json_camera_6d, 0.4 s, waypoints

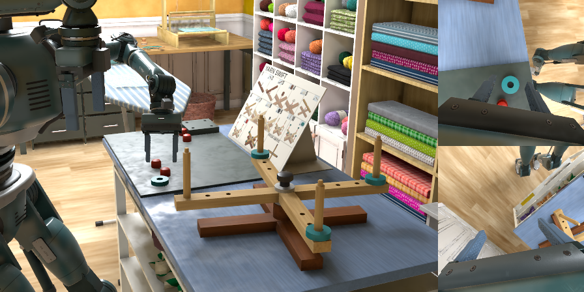R -232 -57 1005, 0 94 33, 17 -32 93, 110. L -160 33 1590, 0 98 -20, -100 0 -2, 62. Base. Camera 634, 0 -95 -33
{"right": {"position": [-0.232, -0.057, 1.005], "rotation": [-0.986, -0.056, 0.158, 0.168, -0.322, 0.932], "gripper": 0.110}, "left": {"position": [-0.160, 0.033, 1.590], "rotation": [0.017, -0.197, -0.980, -1.000, 0.000, -0.017], "gripper": 0.062}, "base": [0.000, 0.000, 0.000]}

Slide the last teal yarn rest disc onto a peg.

{"right": {"position": [-0.232, -0.057, 1.005], "rotation": [-0.986, -0.055, 0.158, 0.168, -0.322, 0.932], "gripper": 0.110}, "left": {"position": [-0.168, 0.047, 1.594], "rotation": [-0.005, -0.194, -0.981, -1.000, -0.009, 0.007], "gripper": 0.062}, "base": [0.000, 0.000, 0.000]}
